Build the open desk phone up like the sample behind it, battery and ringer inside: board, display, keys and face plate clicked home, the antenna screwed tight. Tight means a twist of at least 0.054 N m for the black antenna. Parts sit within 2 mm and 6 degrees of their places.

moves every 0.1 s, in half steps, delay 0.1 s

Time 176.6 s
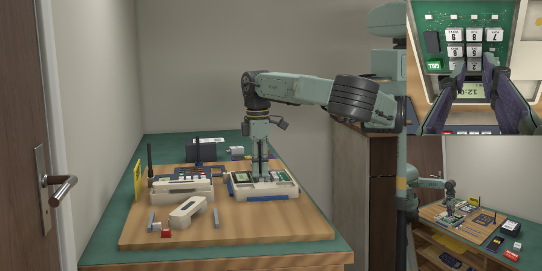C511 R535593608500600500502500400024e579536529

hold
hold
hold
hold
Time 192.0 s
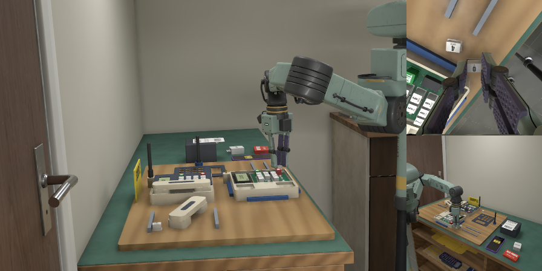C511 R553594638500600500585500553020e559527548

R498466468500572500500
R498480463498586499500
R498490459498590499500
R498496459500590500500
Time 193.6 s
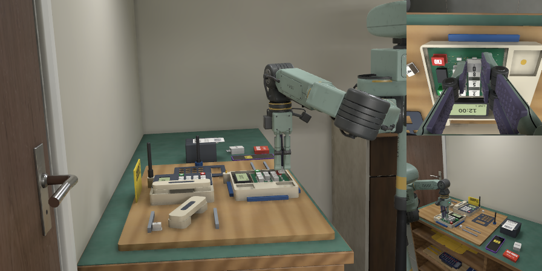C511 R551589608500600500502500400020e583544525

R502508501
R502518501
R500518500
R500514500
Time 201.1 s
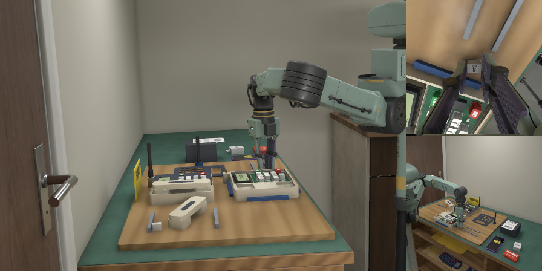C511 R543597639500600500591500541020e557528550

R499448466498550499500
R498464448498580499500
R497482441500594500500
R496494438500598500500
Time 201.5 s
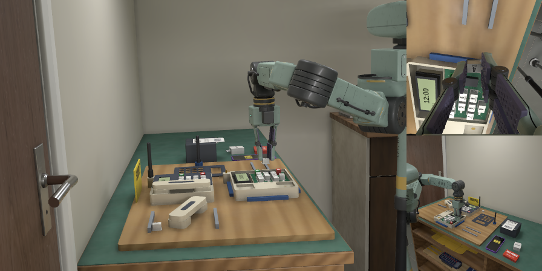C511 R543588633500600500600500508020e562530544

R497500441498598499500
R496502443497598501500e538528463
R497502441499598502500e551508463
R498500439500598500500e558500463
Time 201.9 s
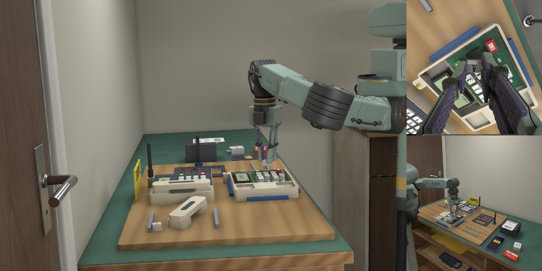C511 R542587620500600500580500441020e569540535

R498502439498594499500e554506466
R496504438498590499500e555504469
R498510448500570500500e548510474
R499514462500546500500e537504482
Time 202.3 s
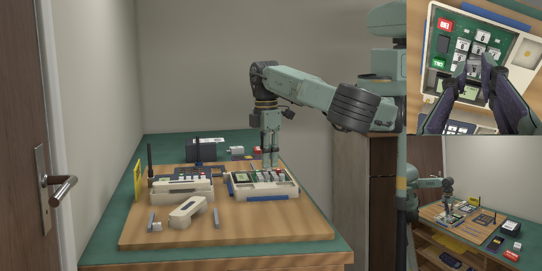C511 R541587607500600500524500403020e581542527

R498510481499522502500e519498493
hold
hold
hold
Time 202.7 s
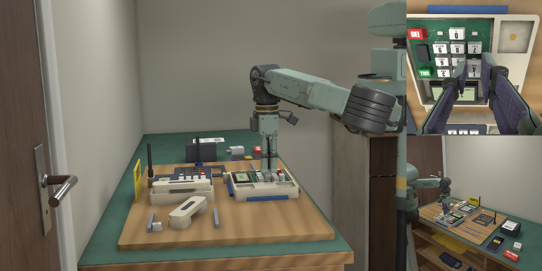C511 R541589602499600500503500400020e586542524

R502508501
R503516499
R501518498
R500514500
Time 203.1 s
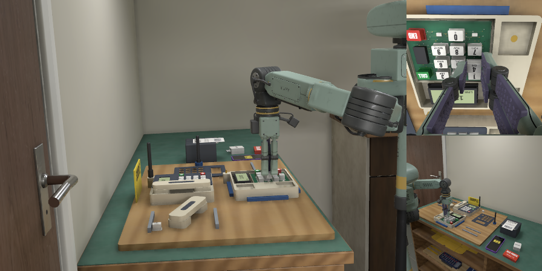C511 R541591602499600500503500400020e586543524

R499510502
R499506502
R500504500
hold
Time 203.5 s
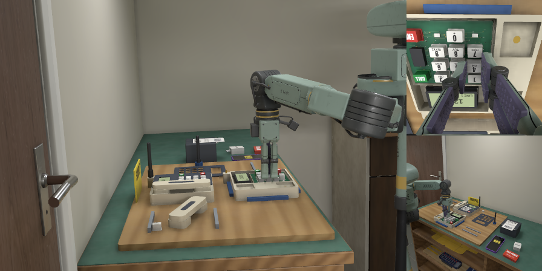C511 R541593602499600500503500400020e586544524

hold
hold
R500500500498500499510
R500500500498500499504
hold
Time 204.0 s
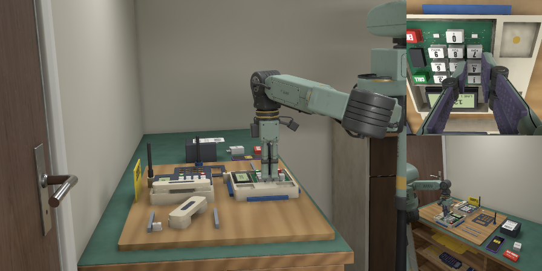C511 R541593602500600500503500400024e586544524

hold
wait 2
R500496500
R500494500500500500476
hold
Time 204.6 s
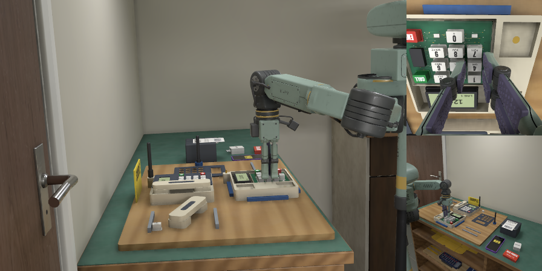C511 R541593602500600500503500400024e586544524

hold
hold
hold
hold
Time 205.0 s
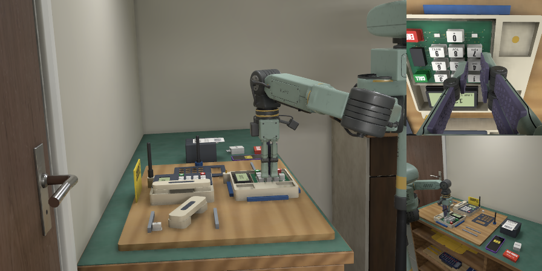C511 R541593602500600500503500400013e586544524

hold
hold
hold
R500504500
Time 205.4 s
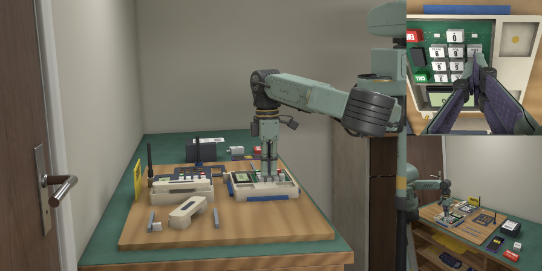C511 R541593602500600500503500400000e586544524

R500508500
R500510500
R500508500
R500508500
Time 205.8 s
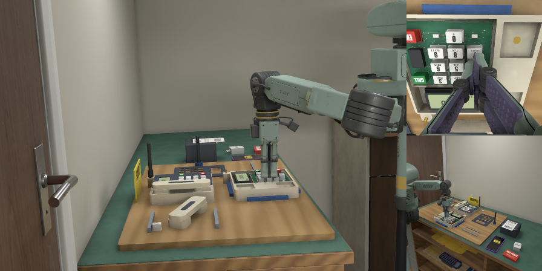C511 R541594602500600500503500400000e586544524

R500512500
hold
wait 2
R500500500
R497492496501498498514
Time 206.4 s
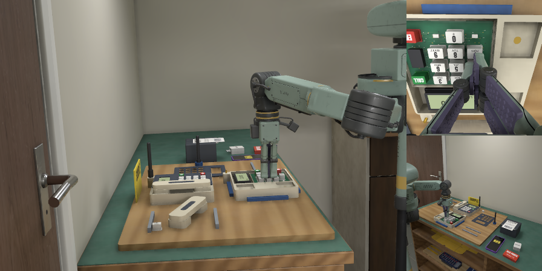C511 R541594602500600500503500400000e586544524

R480478482500480500500
R461468461500456500500
R440474440500432500500
R425486426500414500500
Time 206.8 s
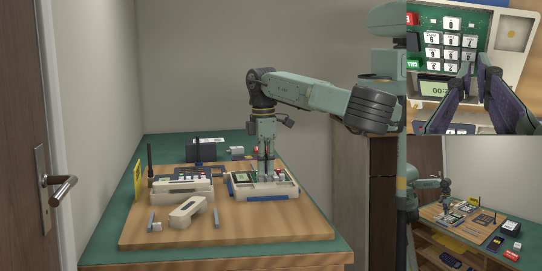C511 R535589596500600500525500403018e588541524

R420494422500406500500
R423498425500404500500
R426500429499404502500
R428500432499404502500
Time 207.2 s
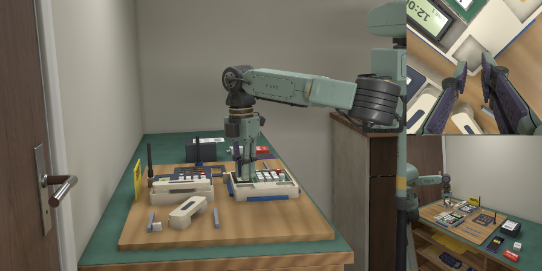C511 R521588582501600501575500434020e589538524

R432500434497406501500
R432500434497404501500
R431500436497404501500
R432500434499404502500
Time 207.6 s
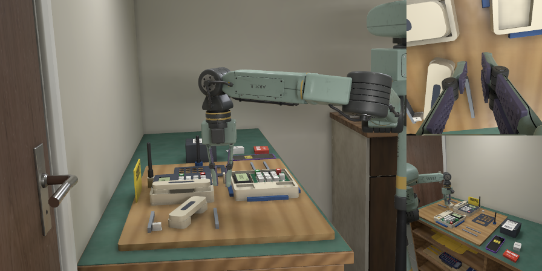C511 R506588568501600500600499499020e585534527

R430500433499404502500
R428502432497406501500
R427502431497406501500
R424502428497406501500
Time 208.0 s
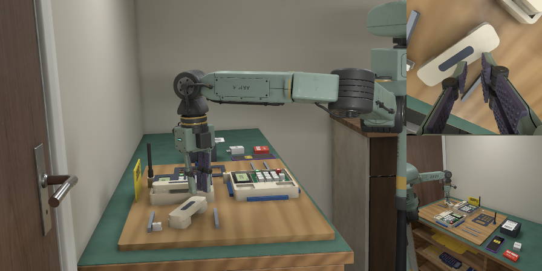C511 R489588552501600501571499571020e575533533

R419506423497406501500
R420512426497410501500
R437520441496432503500
R458524462496456503500
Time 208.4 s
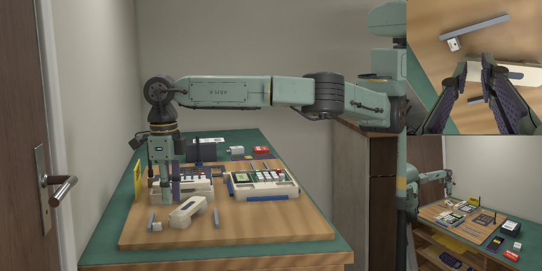C511 R472590536501600501512499599020e560537543

R476516480496476503500
hold
hold
hold
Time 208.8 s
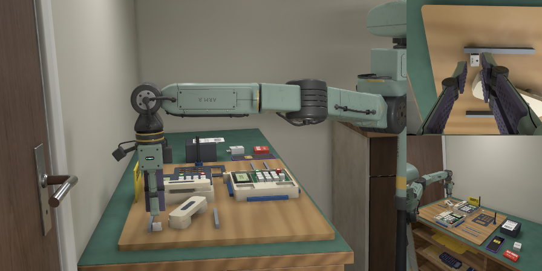C511 R468592532500600500496500600020e557538545

R501514503500498500500
R503526504500496500500
R502532501
R501530498500498500500
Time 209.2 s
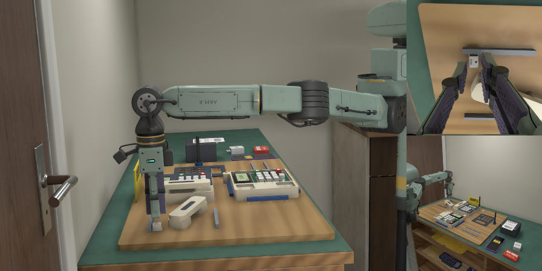C511 R469595533500600500495500600020e558539544

R500522500
R500512500
hold
R500504500500500500490
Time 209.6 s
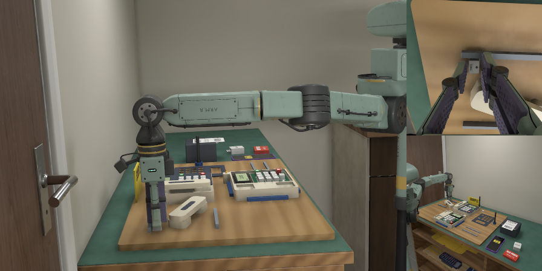C511 R469599532500600500494500600020e558541544

hold
hold
R500504500
hold
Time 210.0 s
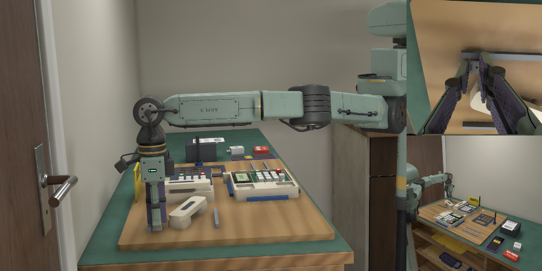C511 R469599533500600500494500600014e558541543

hold
R500496500500500500496
R502484501
R506458505500498500500
R517440515500494500500
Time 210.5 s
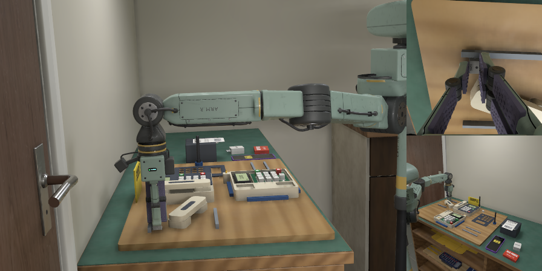C511 R469597533500600500494500600014e559539543

R547446540501480498500
R577464566501464498500
R594482581503452499500
R602494587503446499500e587466458
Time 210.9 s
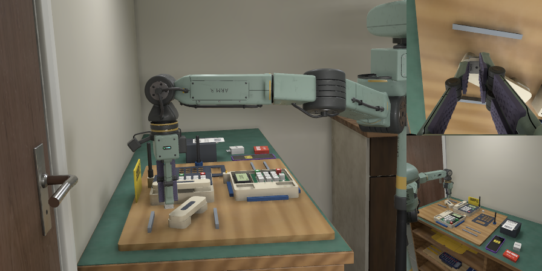C511 R481587543499600499475501597014e573529535

R606500589503442499500e577480464
R605500591504438497500e568494469
R605500591504436497500e558504472
R605500591504436497500e551506478
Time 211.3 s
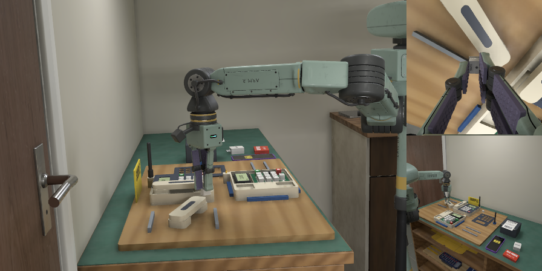C511 R500587559499600499442500581014e586526529

R602500589504436497500e544504483
R602500589502436496500e534506485
R604500588502438496500e526510488
R602500587501442498500e522494495
